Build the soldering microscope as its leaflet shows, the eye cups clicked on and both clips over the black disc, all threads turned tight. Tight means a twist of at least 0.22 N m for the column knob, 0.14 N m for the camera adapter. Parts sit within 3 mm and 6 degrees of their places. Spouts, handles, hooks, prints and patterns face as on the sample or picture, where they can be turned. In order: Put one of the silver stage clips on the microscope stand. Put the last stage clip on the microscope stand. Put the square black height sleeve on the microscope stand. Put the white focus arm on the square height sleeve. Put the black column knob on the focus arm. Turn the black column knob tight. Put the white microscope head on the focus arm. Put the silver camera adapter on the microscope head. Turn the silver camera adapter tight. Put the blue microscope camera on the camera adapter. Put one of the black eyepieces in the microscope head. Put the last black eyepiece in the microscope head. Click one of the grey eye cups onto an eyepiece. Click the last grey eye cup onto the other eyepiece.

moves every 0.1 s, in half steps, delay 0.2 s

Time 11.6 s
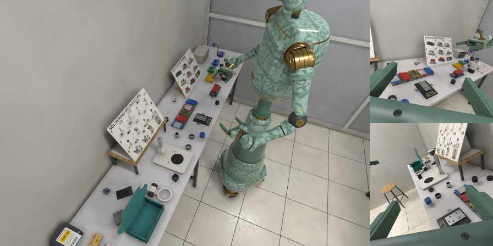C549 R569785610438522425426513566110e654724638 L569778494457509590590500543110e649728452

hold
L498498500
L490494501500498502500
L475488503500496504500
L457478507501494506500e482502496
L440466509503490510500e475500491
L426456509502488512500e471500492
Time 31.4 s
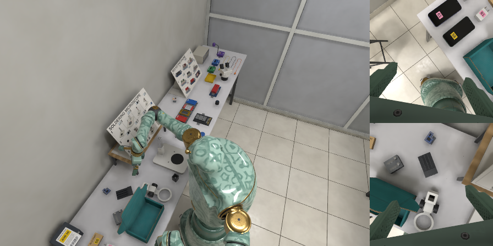C549 R422795422471595494479500598110e453760495 L468795302472596492471500596110e529756253

hold
hold
hold
hold
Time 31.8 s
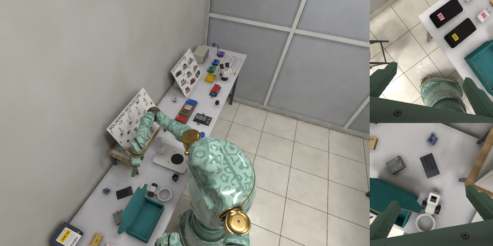C549 R422795421471595494479500598110e451760493 L467795301472596491471500596110e529756252

hold
hold
hold
R498504498500506498500
R497510494500514498500
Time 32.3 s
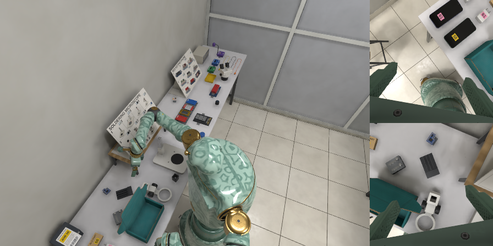C549 R422795421471595494479500598110e451760493 L467795301472596491471500596110e529756252

R493520489500526496500
R490530483501540492500
R485540476499552490500
R483546472497560490460
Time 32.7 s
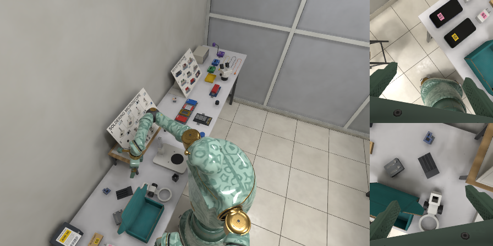C549 R421798420472596497490500599110e449761491 L467795301472596491471500596110e529756252

R484548470497564490460
R484548470495566489460
R484550468493566489460
R484550468493564491473
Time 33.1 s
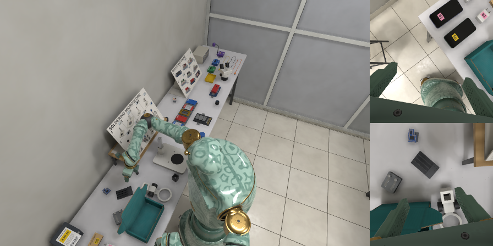C549 R417808414481598507533500594070e442763481 L467795301472596491471500596110e529756252

R484550468491564493500
R484548466489564493500
R482548466489566495500
R480548463489566495500
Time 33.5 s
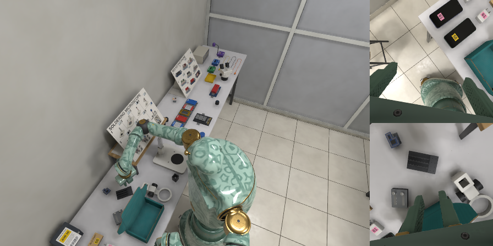C549 R414819406493599508575500566026e437766472 L467795301472596491471500596110e529756252

R480548463488564497500
R480550463486564498500
R480548463486564500500
R478548463486566502500
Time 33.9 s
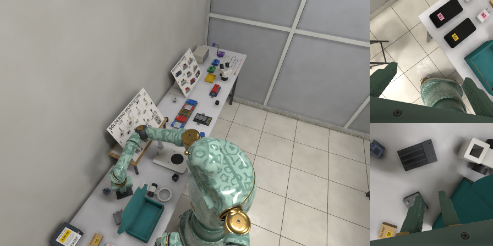C549 R409831398500600502598499522026e435771465 L467795301472596491471500596110e529756252

R478548465487566504500
R476546465487566504500
R478544467487562506500
R480542467489558507500
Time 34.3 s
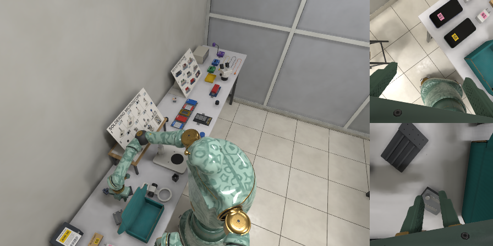C549 R405842390498600493596500472026e435777460 L467795301472596491471500596110e529756252

R481534473491548507500
R486526480493536505500
R493514489496520503500
hold
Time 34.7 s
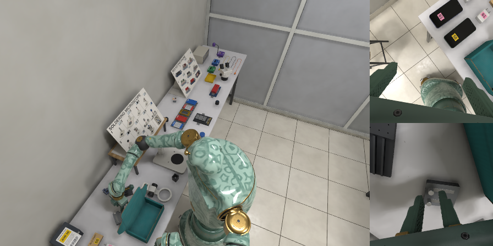C549 R400851384490599488575500434026e436783454 L467795301472596491470500596110e529756252

hold
hold
hold
R500504500
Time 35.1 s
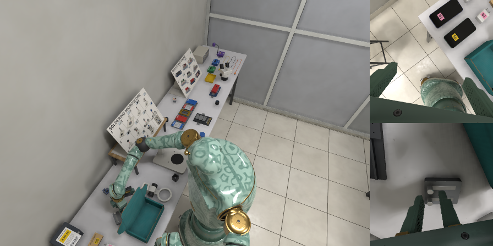C549 R399853382488598488569500427026e436784453 L467795301472596491471500596110e529756252

R498512500
R496524500502500500500
R496532500
R496532498
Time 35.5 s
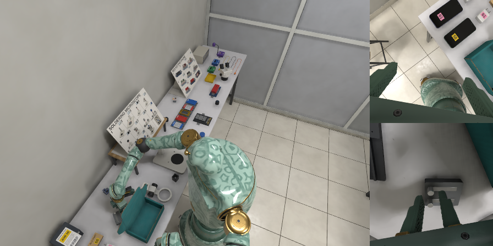C549 R398855382488598488569500427026e436785453 L467795301472596491471500596110e529756252

R498526500
R498514500
hold
hold
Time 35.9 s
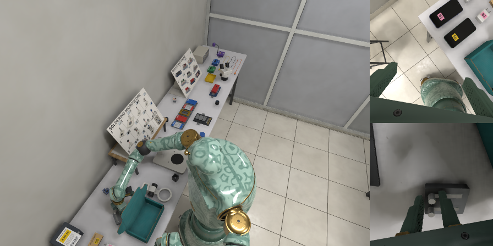C549 R398862382488599489569500427026e437788450 L467795301472596491471500596110e529756252

R502498500500500502474
hold
hold
hold
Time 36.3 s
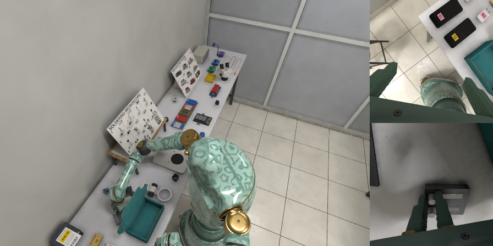C549 R398862382487598488569501427011e437788450 L467795301472596491471500596110e529756252

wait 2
R500484500 L502488500
R500466500500498500500 L502476500
R502446500500496498500 L504456500
R502432498500494498500 L506442501
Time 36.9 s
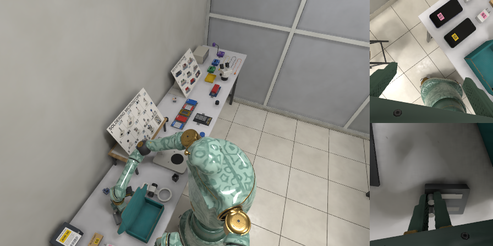C549 R398861382487598488569501427011e437788450 L467794301472596491471500596110e529756252

R502428496500486500500 L504440499
R505428495500476500500 L504450499
R507418493502466500500 L502472500
R507404491502458500500
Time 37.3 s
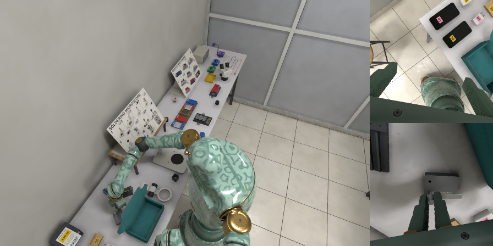C549 R398847381488598487573500432011e435782453 L468783301472596492471500596110e529749252

R509392489500452500500 L500498500
R510386487500450498500
R510388487502450498500
R510388487500450500500
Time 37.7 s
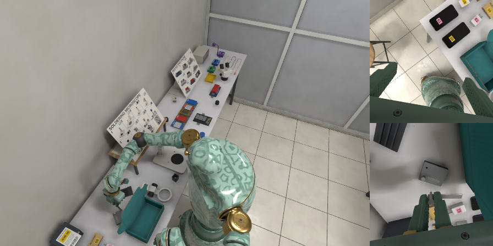C549 R399827379492598484590501457011e433772454 L468780301472596492471499596110e529747252

R514394482500452500500
R522400470500450500500
R530414455502450500500
R537426442502450500500
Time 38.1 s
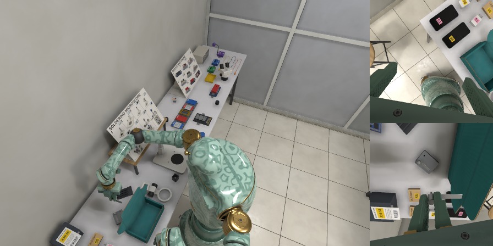C549 R402803376498598483600501494011e431761451 L468780301472596492471500596110e529747252

R545438429500450500500
R550446420500452500500
R550452420500454500500
R548458423498458500500
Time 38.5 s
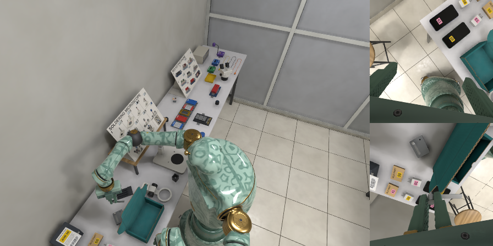C549 R410786364505599484595500532011e430751438 L468780301472596492471500596110e529747252

R540466436498466500500
R530474453500474500500
R517484474500484500500
hold
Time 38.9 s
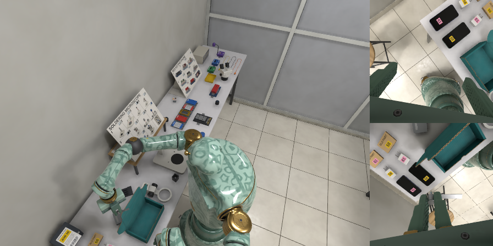C549 R420777347510598486580500560011e433745421 L468780301472596492471500596110e529747252

hold
hold
hold
hold
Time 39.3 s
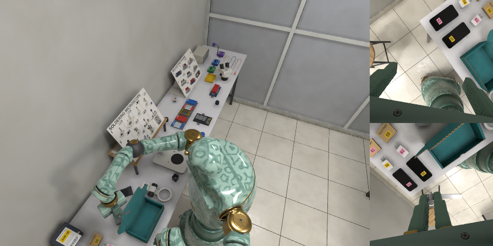C549 R422775344511598487575500566011e434744417 L468780301472596492471500596110e529747252

B500500498
B500500493
B499500486
B499500478
B498500470
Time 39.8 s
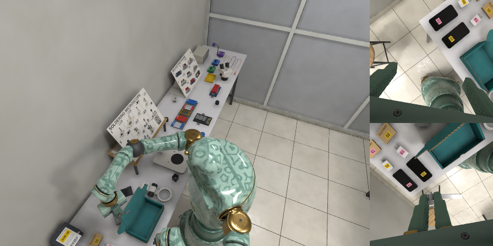C549 R421775345511599487576500565011e434744418 L468780301472596492471499596110e528747252

B498500462
B498500456
B497499450
B497499444
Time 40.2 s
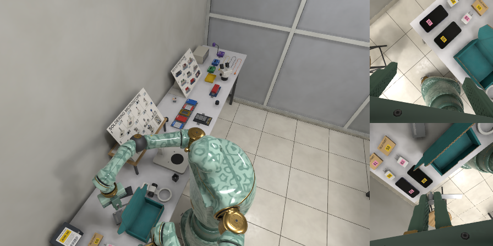C549 R419775356510599486581500558011e438744428 L461780309471596495480499598110e516747255

B497500438
B497500433
B496500429
B496500427
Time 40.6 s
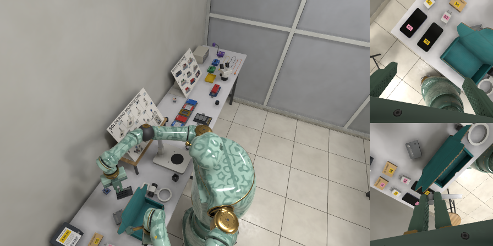C549 R416775379507598484590500543011e447744446 L450780325471596500497500600110e495747262

B496500423
B496500421
B495499418
B496499419
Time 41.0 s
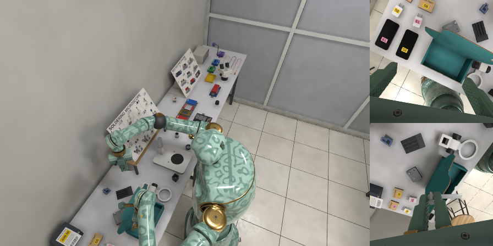C549 R419775408504598483598500522011e464744467 L439780348471596506519500598110e470747277

L504498500500500502500 B496500417
B496500418
B495500420
B496500421
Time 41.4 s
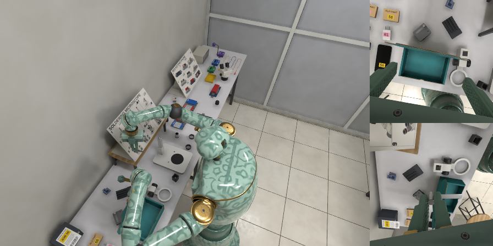C549 R429775440499598483600500497011e488744485 L434780377473595513543500590110e446747300

B496500425
B496500429
B496500433
B497499437
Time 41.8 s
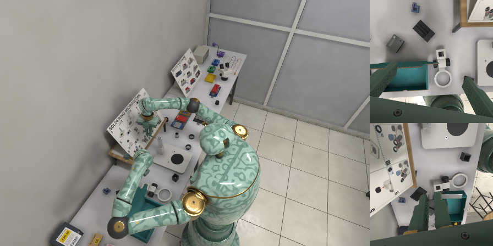C549 R447775467495598483596500473011e515744497 L436780404477595519564500577110e429747327

B497499442
B497500448
B498500454
R500498496 B498500461
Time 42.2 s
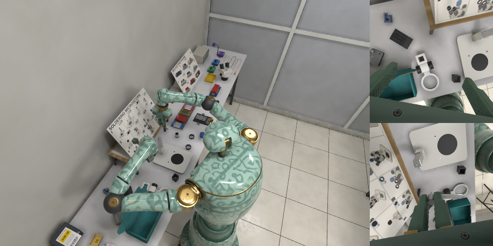C549 R465775485492598485589500455011e538744501 L443780425481595523578500563110e421747351

B498500468
B499500476
B500500483
B500500491
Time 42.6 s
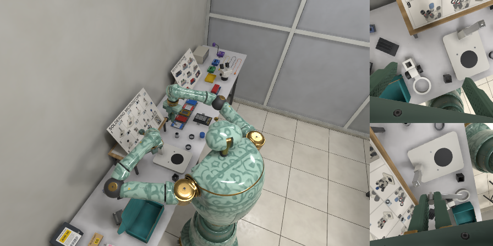C549 R478775494490598486583500444011e553744501 L449780438484595525585500553110e418747367

hold
hold
R500508498 L495506493500496500500
R500524498 L488514486498492498500
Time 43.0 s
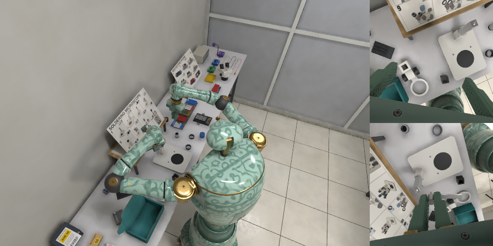C549 R482775496490598486581500441011e556744501 L451780441485595526586500550110e417747372

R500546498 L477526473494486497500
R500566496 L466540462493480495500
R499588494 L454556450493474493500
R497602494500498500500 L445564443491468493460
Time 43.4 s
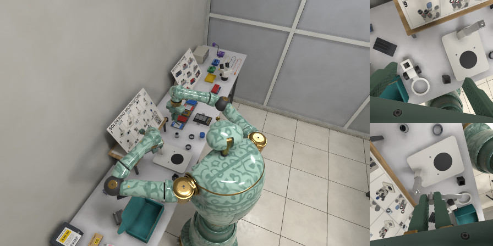C549 R482780496490598486581500441011e557748502 L448783438485596523583500556110e417748368

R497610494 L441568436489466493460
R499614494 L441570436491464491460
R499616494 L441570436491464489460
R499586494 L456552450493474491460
